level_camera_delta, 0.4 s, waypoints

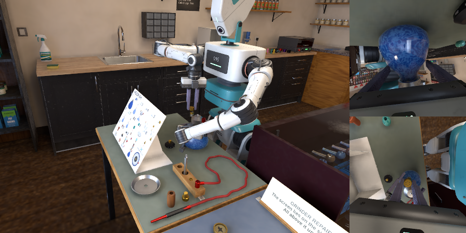R 110 482 1180, -1 100 0, 99 1 14, 28. L 150 593 1151, 38 28 88, -92 0 39, 126. Base. Camera 687, 1 42 91, 100 -3 0

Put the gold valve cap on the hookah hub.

R500500500500501499497 L500500500499500499454 B500500499
